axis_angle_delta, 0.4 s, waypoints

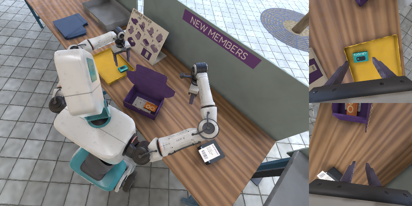R 500 -347 193, -1 -18 -98, 100 5 -2, 40. L 609 268 90, 0 0 -100, -89 45 0, 93. Base. Camera -86 -295 986, 48 16 -86, 47 -88 10

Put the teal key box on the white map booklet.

right position: 0.0 0.0 0.0
left position: -0.1 -0.1 -6.1; rotation: -0.42 0.75 0.50 0.1; gripper: 9.0
base: 0.0 0.0 0.0
